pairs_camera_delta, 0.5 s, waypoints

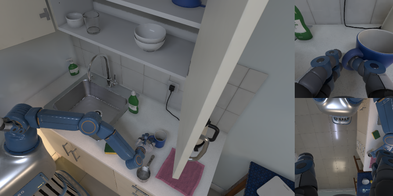R -451 131 549, -5 67 74, 60 -57 56, 115, tips 0 -72 116, 15 70 117, -15 70 117. L 6 258 1182, 35 -38 86, 92 32 -23, 10, tips 0 20 116, 15 -13 121, -15 -13 121. Camera 1112, 5 -67 -74

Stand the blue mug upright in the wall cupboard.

R: position x=+0 y=+0 z=+0 | L: position x=+0 y=+0 z=+0 grip=-10 thumb thumb_x=+0 thumb_y=-8 thumb_z=-4 index index_x=+0 index_y=+10 index_z=-5 middle middle_x=+0 middle_y=+10 middle_z=-5
